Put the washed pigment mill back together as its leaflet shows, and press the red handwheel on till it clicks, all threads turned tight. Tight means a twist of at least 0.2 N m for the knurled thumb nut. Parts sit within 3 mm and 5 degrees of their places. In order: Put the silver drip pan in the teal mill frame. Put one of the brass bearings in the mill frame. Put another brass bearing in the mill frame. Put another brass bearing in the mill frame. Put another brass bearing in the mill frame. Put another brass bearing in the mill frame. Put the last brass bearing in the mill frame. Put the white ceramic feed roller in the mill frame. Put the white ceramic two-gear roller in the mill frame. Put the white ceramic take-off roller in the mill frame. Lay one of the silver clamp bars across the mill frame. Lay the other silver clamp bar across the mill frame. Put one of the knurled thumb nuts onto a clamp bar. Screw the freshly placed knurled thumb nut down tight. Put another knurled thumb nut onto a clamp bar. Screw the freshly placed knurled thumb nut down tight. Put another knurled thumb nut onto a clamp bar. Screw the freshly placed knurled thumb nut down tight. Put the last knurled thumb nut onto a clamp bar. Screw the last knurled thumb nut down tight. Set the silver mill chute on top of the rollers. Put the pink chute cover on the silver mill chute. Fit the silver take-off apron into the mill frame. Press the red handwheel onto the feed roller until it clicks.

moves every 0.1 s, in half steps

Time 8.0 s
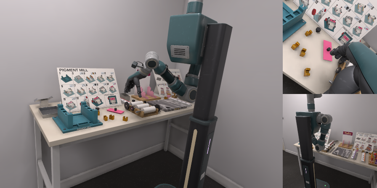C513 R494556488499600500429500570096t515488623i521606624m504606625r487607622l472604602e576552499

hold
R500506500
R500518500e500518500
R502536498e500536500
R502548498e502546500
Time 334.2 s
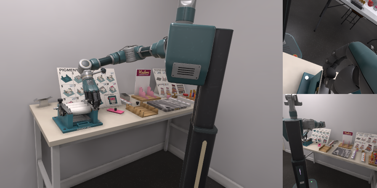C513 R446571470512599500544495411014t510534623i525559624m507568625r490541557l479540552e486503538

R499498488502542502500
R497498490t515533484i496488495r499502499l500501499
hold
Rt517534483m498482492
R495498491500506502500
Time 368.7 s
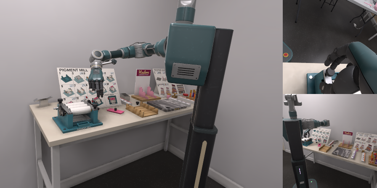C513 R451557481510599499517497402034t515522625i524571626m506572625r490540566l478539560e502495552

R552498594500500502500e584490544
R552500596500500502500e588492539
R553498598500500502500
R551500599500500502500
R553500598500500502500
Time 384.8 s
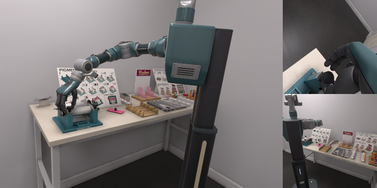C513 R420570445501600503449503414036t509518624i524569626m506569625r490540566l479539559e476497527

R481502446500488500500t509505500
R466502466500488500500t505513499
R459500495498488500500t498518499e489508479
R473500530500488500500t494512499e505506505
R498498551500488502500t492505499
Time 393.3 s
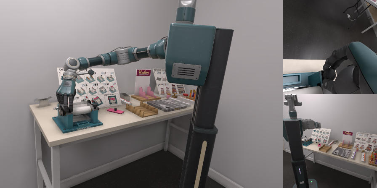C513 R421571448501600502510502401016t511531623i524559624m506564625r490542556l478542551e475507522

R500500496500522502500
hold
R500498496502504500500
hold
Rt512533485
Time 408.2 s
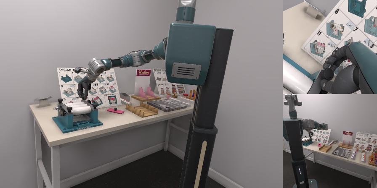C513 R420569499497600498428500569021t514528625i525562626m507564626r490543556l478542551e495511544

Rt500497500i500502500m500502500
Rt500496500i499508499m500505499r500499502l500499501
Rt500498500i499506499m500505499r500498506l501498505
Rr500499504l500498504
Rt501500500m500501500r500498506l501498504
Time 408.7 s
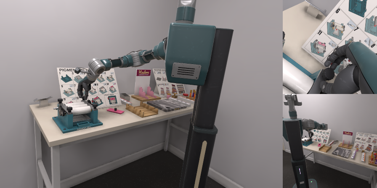C513 R420570499498600497428500569031t514524624i524569625m507570625r490542560l478540554e495511544

R500500502m500499500r500499505l501499504
R499500508
R489500509500498500500l500500503
R470498502500494500500r500500501
R458498505500490500500l500500501
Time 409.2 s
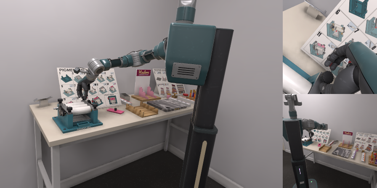C513 R418570501498600497427500568036t514519625i524570625m507570625r490541565l478539559e495511544

R454500522500488500500t502506499
R471500540502488502500t501511499i500499500e510486513
R498500547502490502500t497513498
R528500533500490500500t494510498
R549502504500488500500t493504499
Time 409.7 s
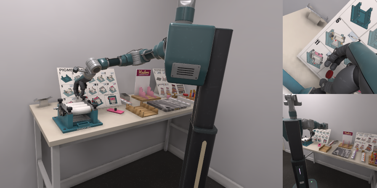C513 R413570508498600497420500561026t516528623i524569625m507570625r490540566l478539559e498508547

R545498474500486502500t497499500
R529498454500486502500t500496501
R504500453500488500500t501495501
R477500465500488500500t503495501
R456498485500488500500t506498501
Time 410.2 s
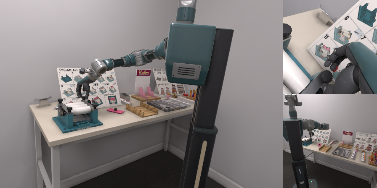C513 R418570500498600497414500551034t510520624i524569625m507570625r490540566l478539559e499509547

R449498510500490500500t507503500e483492490
R460498533502490502500t506510499
R487498544502490502500t501514499
R519500538500488500500t496512499
R547502518500488500500t493506499
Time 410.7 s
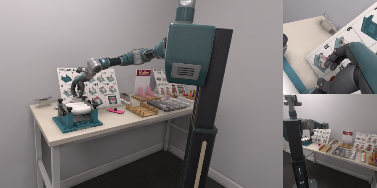C513 R411570505498600497409499542024t522530624i524569625m507570625r490540566l478539559e500507548

R553502489500488500500t492500500
R542502465500488500500t494494501
R516500452500488500500t497490502
R483500458502488500500t500491501
R460498473500488500500t505493501e469498482
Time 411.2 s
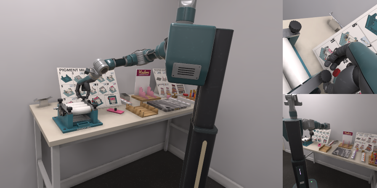C513 R419570501498600497406499534028t508526624i524569625m507570625r490540566l478539559e502508549

R447498498500488502500t508500500e476492487
R454498522500488502500t509509500
R475500539500490502500t505518499
R505500544502490502500t497520499
R538502534502488502500t493513499
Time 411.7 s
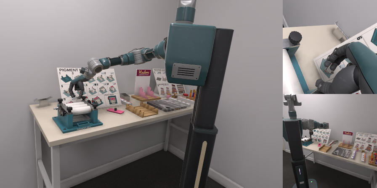C513 R410570502498600497403498522027t524528624i524569625m507570625r490540566l478539559e500506549

R555502507500488500500t491504500
R552502477500488500500t492496501
R529502456500488500500t495490502
R494502452500488500500t499488502
R465500462500486500500t505490502
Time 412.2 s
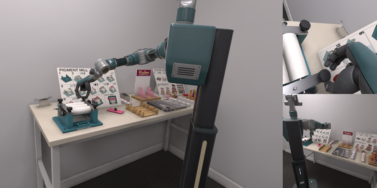C513 R419570500498600497401498513029t505525623i524569625m507570625r490540566l478539559e505506552

R448498484500486500500t510497501
R450498506500488502500t514507500
R467500526500490502500t515520500
R492500531500490502500t513531500e518486514
R515502526499490504500t509538498e533488522
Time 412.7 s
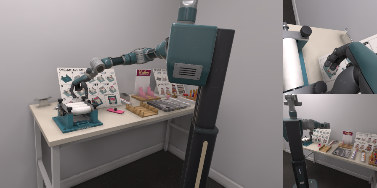C513 R412570502499600498400499501053t514501624i524569625m507570625r490540566l478539559e502505550

R533502506499488504500t507539496e537490524
R542500481500488502500t508530494
R530494462500488502500
R502494449498488500500t508510497
R475492449498488500500t512504499
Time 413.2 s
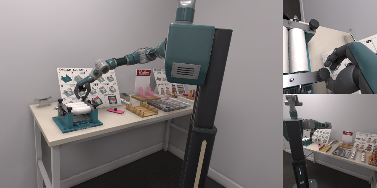C513 R418571501498600498400498491018t507536621i524569625m507570625r490540566l478539559e507504553

R454490457498488502500t517503500
R453492476498488502500t522506500
R463494495498488502500t526512499
R496500513500488500500t523505499
R529500535500490500500t498493501
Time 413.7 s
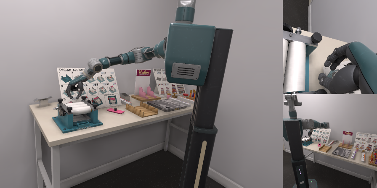C513 R409570498498600498402497479018t527536622i524569625m507570625r490540566l478539559e501504550

R550500526498490500500t489489502
R552502500500490500500t490486503
R547508488502490498500t488478505
R535510488t492469507
R527508493t495461509
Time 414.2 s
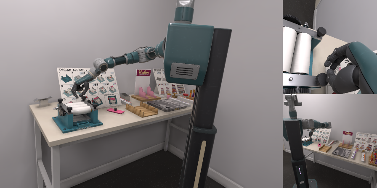C513 R416569500497600497404496472004t513550615i524569625m507570625r490540566l478539559e508502554

Rt499455509
Rt504454507
R501506490t507485502
R487500477500496500500t504510500
R477500465500492500500t503519500e468496484
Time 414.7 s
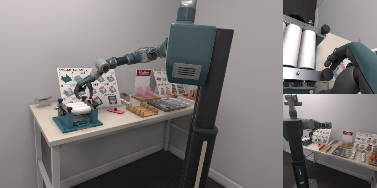C513 R419570499498600497404497471045t514509625i524569625m507570625r490540566l478539559e508503554

R464496468500488502500e461498479
R455496481500488502500t501508499e461500477
R459496507500488502500t498513498
R472498532502488502500t493515498
R504502546502488502500t490510498
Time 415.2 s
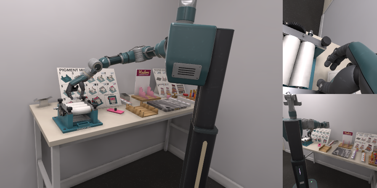C513 R410570495498600497408497461027t520527623i524569625m507570625r490540566l478539559e500502550

R537504540500488500500t491503499
R554500515500488500500t496499500
R551498488500488502500t498497501
R526498465500488500500t501495501
R500498452500488500500t504496501
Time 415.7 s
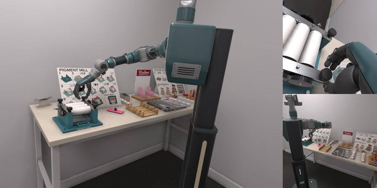C513 R420570499498600497412496452028t509526623i524569625m507570625r490540566l478539559e508502554

R472496455500488500500t506499501
R456496467500488500500t508505500
R453498492500488502500t506514500
R462498517500488502500t500522499
R489498540500488502500t494524498
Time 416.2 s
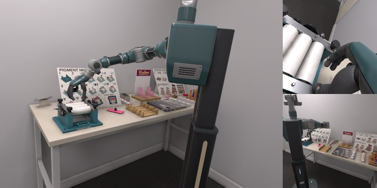C513 R412570493498600497418497443033t527521625i524569625m507570625r490540566l478539559e500503549

R520502550500488502500t488513498e531496520
R546504533500488502500t490503499e539492525
R556504511500488500500t492493501
R548506498t497486503
R533506494t505492504i500498500m500498500
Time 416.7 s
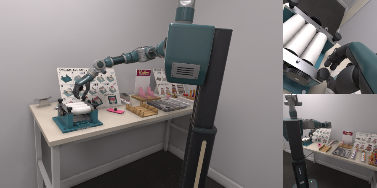C513 R419570500497600497423496436020t507535622i524569625m507570625r490540566l478539559e508502554

Rt508496502i500496500m500496500
Rt505497501m500496500
Ri500496500m500501500
R502500500i500496500m500502500
Ri500498500
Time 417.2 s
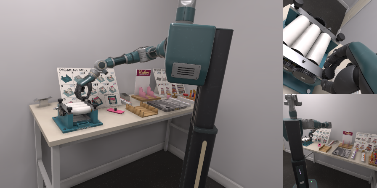C513 R421571500498600497424496436024t515528624i524565625m507569625r490540566l478539559e509502554

Rt501512497i499495498m499493498r500500499l500500499
Rt502526491i498488496m499486495r500500497l501500498
Rt504534485i497483494m499482493l501501497
Rt503525490i498487495m500488495r500500497
R502498498502504500500t502521492i498488496m500489496r500500497l501501497
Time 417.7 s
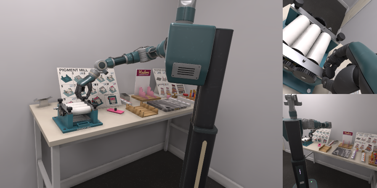C513 R421571500498600497423496436017t515533623i524564625m506565624r490541562l479540556e509502554

R502500498502526500500
R501500496500552500500r500500497l500500498e515516504
R501500496498568498500t502522492l500500498e514532500
R502498498498574498500r500501497l500500498
R500498498500556500500t503526490i497486496m499487495l500501498
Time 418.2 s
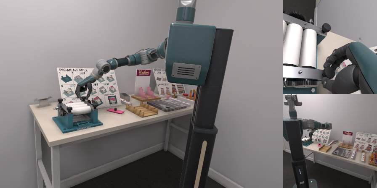C513 R421571499498600497402498479017t515532623i524564625m506565625r490541558l479540553e511506555

R500498498500528502500t503523491i497487496m499488495r500501498l500501498
Rt503523491i498488496m500489496r500501498
Rt503526489i498486495m500488495l500501499
Rt504531486i498483494m500485494r499501499
R500498498500528498500r499501499
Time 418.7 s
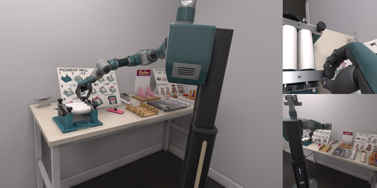C513 R421571499498600497401497487016t516532623i525563625m506564624r490542556l478542551e510507554

R500498498500564498500
R500496498500562500500
R500496498500532500500t502523491i497488496m500490496r500501499
Rt503525490m500489496
Rt503529488i497486495m499487495
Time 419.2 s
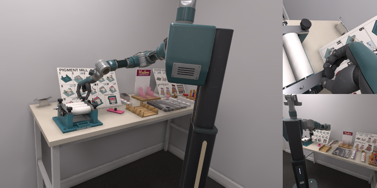C513 R421571499498600497402498521017t515532624i524563625m506564625r490543556l478542551e507511551

Rt504532485i497484494m499485493
R500498498500514500500
R500498498500550500500
R500496498500566498500m500486494
R498496498500546500500t503530486m500487494
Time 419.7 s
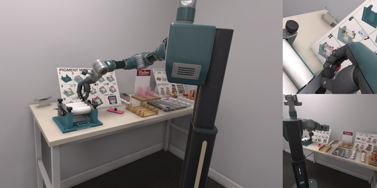C513 R421571499498600497414499550016t515532624i524563625m506564624r490543555l478542551e503514548

Ri497485494
R500496500500502500500t504533485i497485494m499486494
hold
hold
R500496500500538498500e473502481
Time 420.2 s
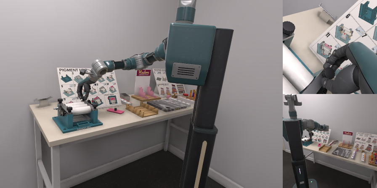C513 R421571499498600497416499555016t515532624i524563625m505564624r490543555l478542551e501515546

R500496500498570498500
R500496500500558498500
R500496500
hold
hold
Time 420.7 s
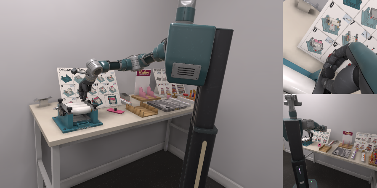C513 R420571499498600497438501579016t514532624i524562625m505564624r490543555l478542551e495518540

Rt502517494i498492497m500493497
Rt499500500i500499500m500499500
Rt500499500i500501500m500501500
Rt500499500i500502500m500502500
Rt500500499i500503500m500503500
Rt500499499i500503500m500503500
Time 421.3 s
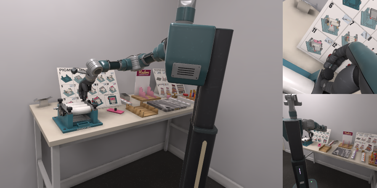C513 R420571500498600497438501579022t514528624i524564625m505566625r490543555l478542551e495518541

Rt500496499i500504500m500503500r500498504l500499503
Rt501496500m501502500r500499503
R502498500t501497501r500498507l501498506
R500498504t501499501r500499504l500499504
R497496504500494502500i500501501l500500503
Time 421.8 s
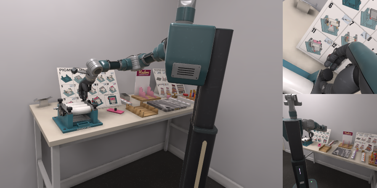C513 R420571500498600497438501579030t515523624i524568625m506569625r490541562l478540556e495517541

R490496501500482502500t500501500r500500502l500500502
R485498496500474500500r500500502
R483498494500470500500m500501501r500500502
R481498494502470502500t501504500r500500502l501500501
R481498496502470502500t502506500
